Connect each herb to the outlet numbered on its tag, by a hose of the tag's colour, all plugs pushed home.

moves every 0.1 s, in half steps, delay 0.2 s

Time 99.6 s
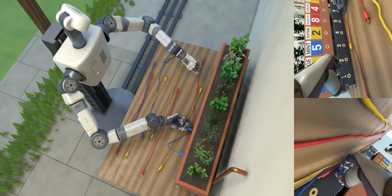C565 R522848355586516452533555577008t515533624i524557626m507555625r490540566l479539559e398817333 L549835454571567521471500596016t517475607i517431608m506457574r490460566l479461560e467816536

Rt500504501m500501500
hold
R501498499t500505500
R504498496t500506500
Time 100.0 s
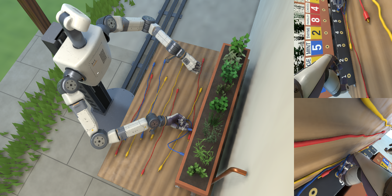C565 R522848355586516452533555577004t515537625i524557626m507554625r490540566l479539559e398817333 L549835454571567521471500596016t517475607i517431608m506457574r490460566l479461560e467816536

R508500494t500507500
R511500494t500507498i499495499m499496499
R512500492t500508496i499494498m499495498r500500498l500500499
R514502494i499493498m500495498l500500498
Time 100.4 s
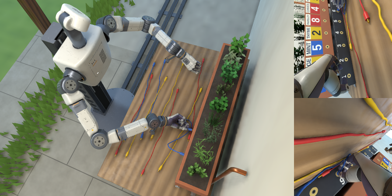C565 R523848354586516452533555577000t515542625i524559626m506555625r490540566l479539559e398817333 L549835454571567521471500596016t517475607i517431608m506457574r490460566l479461560e467816536

Rt501507497r500501498
Rr500501498
hold
hold
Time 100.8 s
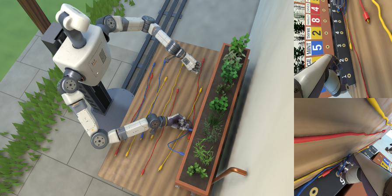C565 R523848354586516452533554577000t515541624i524558626m506551624r490541563l479539557e399817333 L549835454571567521471500596016t517475607i517431608m506457574r490460566l479461560e467816536

hold
R511498497
R517498493
R522500490
R526500486
R530500481
R530500479
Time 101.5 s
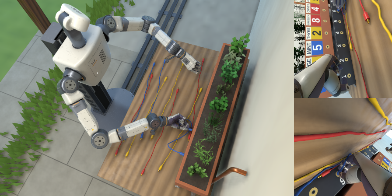C565 R524848354586517452533554577000t515541624i524558626m506551624r490541563l479539557e400816333 L548835454571567521471500596016t517475607i517431608m506457574r490460566l479461560e467816536

hold
R530498481
R530496484
R532498486
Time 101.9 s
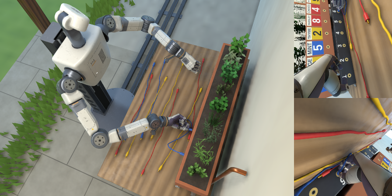C565 R524848354586517453532554578000t514540624i525558626m506551624r490541563l479539557e400816333 L548834455571567521471500596016t517475607i517431608m506457574r490460566l479461560e467816536

R529502486
R523502486
R507502493t502511497i498490497r500500499l500501499
Rt503513496m500499500
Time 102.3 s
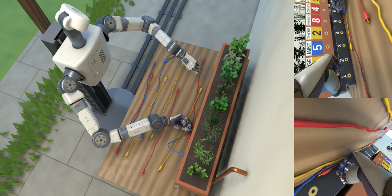C565 R527848353586516452533554577001t513539624i525560626m506550623r490541563l479539557e402815334 L549835454571567521471500596016t517475607i517431608m506457574r490460566l479461560e467816536

hold
Rt503514495i497489496m499497499r500500499l501500499
hold
Rt503516494i497488496m500497498r500500498l500500499
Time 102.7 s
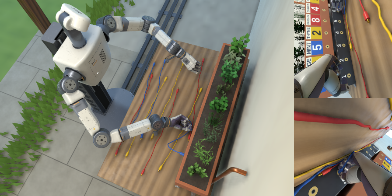C565 R527848353586516452533554577000t513540624i526560627m506550624r490541562l478540556e402815334 L549835454571567521471500596016t517475607i517431608m506457574r490460566l479461560e467816536

R503502497t503517494i497487496m500496498l500500499
Rr500501499
R501502499t503510496i497491497m500501499r500500501l501500500
Rt502496499i498500498m500511501r500499503l500500502
R503502500t502487500i499505499m500517502r500498504
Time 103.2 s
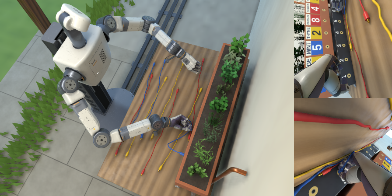C565 R527848352586516452533554577000t513541624i526561627m506550624r490541560l478540555e402815334 L549835454571567521471500596016t517475607i517431608m506457574r490460566l479461560e467816536

Rt502485500i499506499m500516502
Rt501487501i499506500m500511502r500500502l500500502
Rt500495500i499503500m500503500
Rr500501501
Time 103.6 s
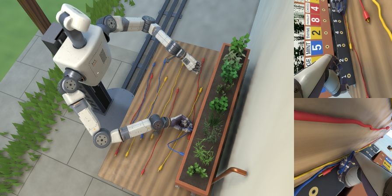C565 R528848352586516452533555577023t515528624i524566625m506566625r490539564l478540557e402815334 L549835454571567521471500596016t517475607i517431608m506457574r490460566l479461560e467816536

Rt500501500i500499500m500499500r500501501l500500501
Rr500500501
hold
Rl501499501
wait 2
R496496502
R481484507
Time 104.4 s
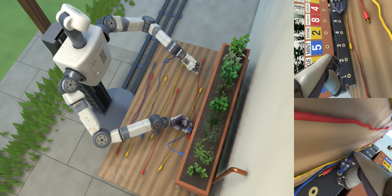C565 R528848352586516452533555577026t515526624i524567625m506568626r490540566l479539560e402815334 L549835454571567521471500596016t517475607i517431608m506457574r490460566l479461560e467816536

R465474515
R461466516
R470464513e477502490
R483476507
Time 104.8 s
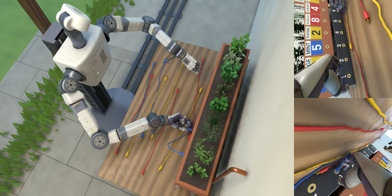C565 R522843355586516452533554577027t515526624i524567625m506568626r490540566l479539560e398815331 L549835454571567521471500596016t517475607i517431608m506457574r490460566l479461560e467816536

R495492503
hold
hold
R503502497
R505506494
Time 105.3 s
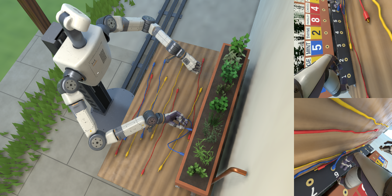C565 R520840356586516452533555577026t515526624i524567625m506568626r490540566l479539560e396815331 L549835454571567521471500596016t517475607i517431608m506457574r490460566l479461560e467816536

R507512493
R507516495
R505520497
R505522497
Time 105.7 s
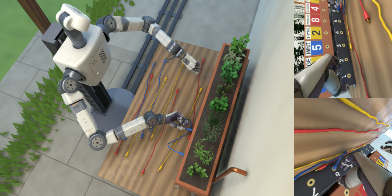C565 R521842355586516452533554577026t515526624i524567625m506568626r490540566l479539560e397816331 L549835454571567521471500596016t517475607i517431608m506457574r490460566l479461560e467816536

R505522497
R504522498t500505500i500495500m500494500
R504520498
R504516498i500494500m500494500
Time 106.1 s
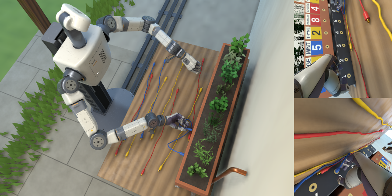C565 R522846354586516452533555577026t515526624i524567625m506568626r490540566l479539560e397817333 L549835454571567521471500596016t517475607i517431608m506457574r490460566l479461560e467816536

Rt500504500i500494500m500494500
R500502500t500504500i500494500m500494500
Rt500504500i500494500m500494500
Rt500504500i500494499m500494499
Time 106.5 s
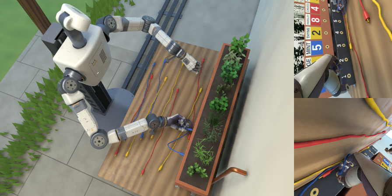C565 R523849354586516452533555577014t515531624i524560626m506560626r490540566l479539560e398818333 L549835454571567521471500596016t517475607i517431608m506457574r490460566l479461560e467816536

Rt500504500i500494500m500499499
Rt500504500i500494500
Rt500505500i500500499
Rt500507498i498494498m500494498
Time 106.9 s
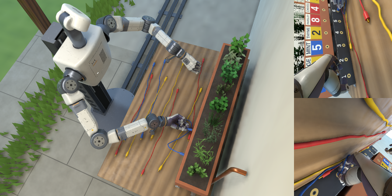C565 R522849354586516452533555577003t515537624i524553626m506556626r490540566l479539560e398818333 L549835454571567521471500596016t517475607i517431608m506457574r490460566l479461560e467816536

R501496501t502521492i496488495m499487495r500500497l500500498
R503494503t504531484i495482492m499481491
R507494498t504529486i496484493m499483492r500500497l501500497
R510498495t505531484i495482492m500482490r500500497
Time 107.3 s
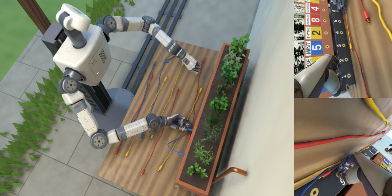C565 R522849354586516452533555577000t515539624i524552626m506556626r490540566l479539559e398818333 L549835454571567521471500596016t517475607i517431608m506457574r490460566l479461560e467816536

R511500491t506532482i495481491m501481489r500500497l501501497
R512500489t506533481i494480490m501480488r500500497
Rr500500497l500500498
R509502487r500500497l500500498
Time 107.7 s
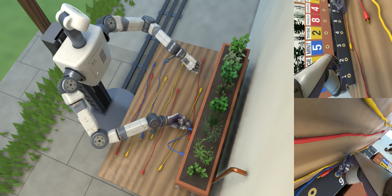C565 R523848355587516453532554577000t514543623i524549625m505555626r491540562l479539556e399817333 L549835455571567521471500596016t517475607i517431608m506457574r490460566l479461560e467816536

Ri494484492m500488493l500500498
Rr499501498l500501498 L503502500
Rt505528484
R511502497l500501499
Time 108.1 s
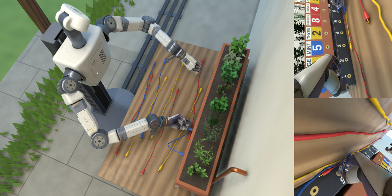C565 R523848353586516452533555577000t515547621i524547624m505547622r491540558l479540553e399817333 L549835454571567521471500596016t517475607i517431608m506457574r490460566l479461560e467816536

R514500496r500502499
R517500496t505526485m500489493l500501499
R518500495t504522489i495487494m500492495
R519498493t503517492i496489495m500494497
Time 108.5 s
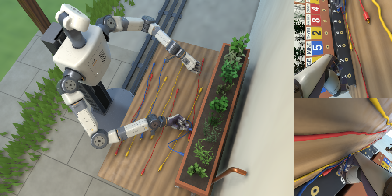C565 R523848353586516452533555577000t515547621i523547625m505547622r490541557l479541552e399817333 L549835454571567521471500596016t517475607i517431608m506457574r490460566l479461560e467816536

R521500492t502513495i496491496m500495498r500500501l500499501
Rt500508497i496494497m499498499r500500502l501499502
Rt501502500i499495498m501501501r500500503l501499503
Rt500500501i498496499r500499504l501499503
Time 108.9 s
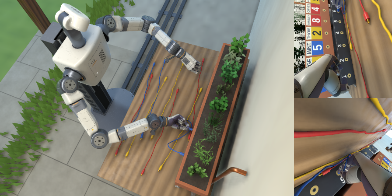C565 R524847353586516452533555577000t515547622i524548625m505547623r490542557l478541552e399816333 L548835454571567521471500596016t517475607i517431608m506457574r490460566l479461560e467816536

Rl500499503
Rr500499502
R518504492r500500502
hold
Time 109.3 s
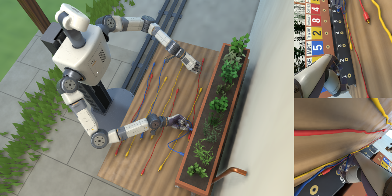C565 R524847353586516452533555577000t516547622i525548625m506547623r490541561l479540555e399816333 L548835454571567521471500596016t517475607i517431608m506457574r490460566l479461560e467816536

R519504490l501500501
R523504489
R525504487
R526504486
R525506490t500501500
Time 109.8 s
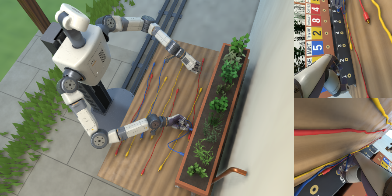C565 R524847353586516452533555577000t516547622i525548625m506547623r490541563l479540557e400816333 L548834455571567521471500596016t517475607i517431608m506457574r490460566l479461560e467816536

R522502490
hold
hold
R501502499
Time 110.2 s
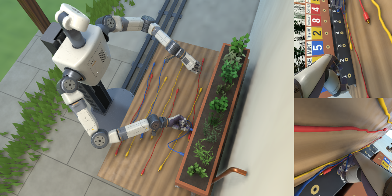C565 R525847352586516452533554577000t516546623i525549625m506546622r490541563l479540557e400815333 L548834455571567521471500596016t517475607i517431608m506457574r490460566l479461560e467816536

R485500505m500502501
R479502511t500496501i499500500m501505502r500499501l500500501
R475500513t499487502i500509501m501514503r500500502l500500502
R481498510t499481502i500514500m501519502
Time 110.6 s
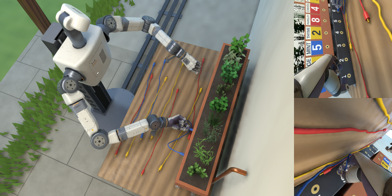C565 R524847353586516452533555577000t516546623i525549625m506547623r490541563l479540557e398817332 L550836454571567521471500596016t517475607i517431608m506457574r490460566l479461560e467816536

Ri499516500m500518501r500500502l500500502
Rt500491500i498517498m500513500
R497502503i498512497m500505500
R499496504i498506496m500500501
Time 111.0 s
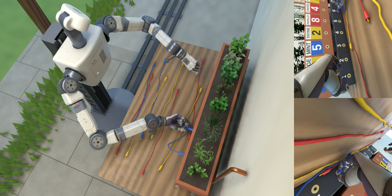C565 R521847354586516452533554577022t515528625i524565626m506567625r490541565l479539559e396817332 L549835454571567521471500596016t517475607i517431608m506457574r490460566l479461560e467816536

R497488506i499501497m500498500
R496470507i500500499m500498500
R493458510i501498501
R496466507i501496502
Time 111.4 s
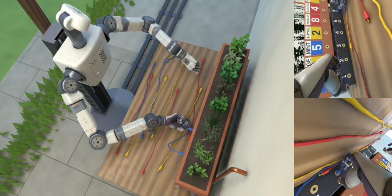C565 R520846354586516452533555577029t515527624i522573623m506569626r490541566l479539560e396817332 L549835454571567521471500596016t517475607i517431608m506457574r490460566l479461560e467816536

R499486504i501495502
hold
Ri500498501
hold
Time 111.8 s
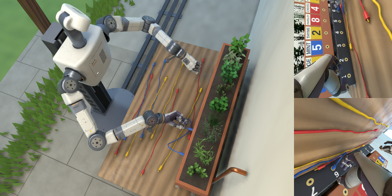C565 R520840356586516452533555577027t515526624i523569625m506568625r490541566l479539560e396815330 L549835454571567521471500596016t517475607i517431608m506457574r490460566l479461560e467816536

Rt500496501i500505502m500496498
Rt500484502i498518502m499484486
Rt500471501i495530500m499479470
Rt500468498i494531497m500482459
Rt500477496i494520496m501492466
